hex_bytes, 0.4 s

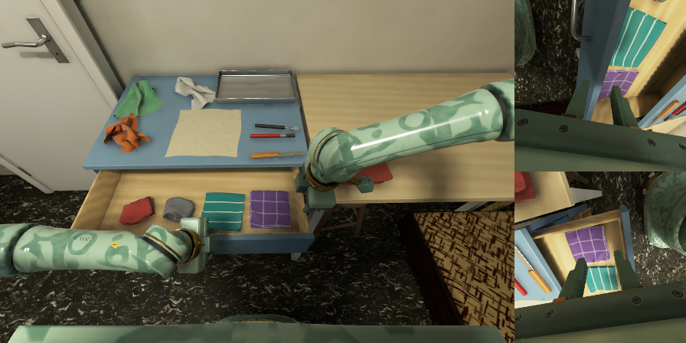R 124 487 268, -4 99 14, 0 14 -99, 40. L -114 569 194, 25 89 39, -2 -40 92, 32. Base. Head 0 54. Camera 1368, 0 81 59, 100 0 0

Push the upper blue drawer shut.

8BA8957968A27C27E99889CB66381A541913893B51800800800800800
